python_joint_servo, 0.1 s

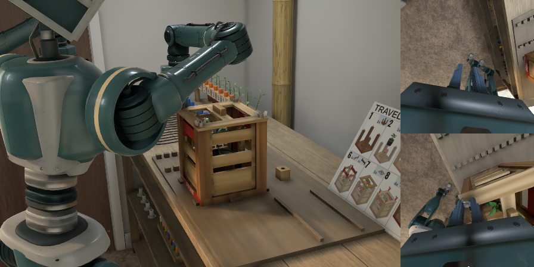R joints 110 12 -100 83 110 -88 22, 463 -2 271, -1 -1 -100, 73 -68 0, 16. L joints 127 85 -98 119 109 -113 56, 315 380 328, 0 -1 -100, 30 -95 0, 22. Torso joints 470. Base. Camera -556 -861 638, 75 58 -33, 60 -80 -4
right.servo_j([1.918, 0.211, -1.739, 1.452, 1.924, -1.532, 0.383])
right.gripper.move(0.016)
left.servo_j([2.225, 1.477, -1.715, 2.085, 1.898, -1.977, 0.974])
left.gripper.move(0.022)
torso.move(0.470)
base.move(0.000, 0.000, 0.000)

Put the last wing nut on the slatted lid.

right.servo_j([1.917, 0.212, -1.738, 1.455, 1.922, -1.530, 0.379])
right.gripper.move(0.039)
